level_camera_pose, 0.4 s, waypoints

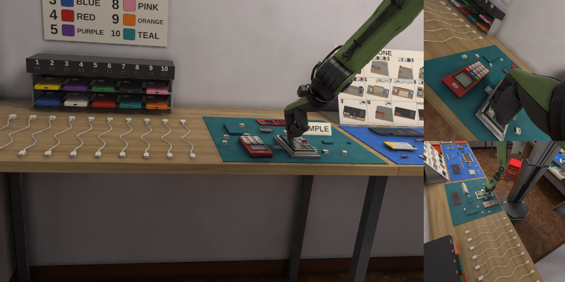R 240 318 1021, 0 100 1, -38 -1 92, 0, tips 21 44 80, 18 47 124, 6 44 75, -10 40 66. Base. Camera 355, 2 31 95, 100 -7 0
R560579505500600501462499592000t500500500i500500500m500500500r500500500 B500500500

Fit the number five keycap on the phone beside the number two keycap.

R559571504506599510462493592000i500501501m500499500
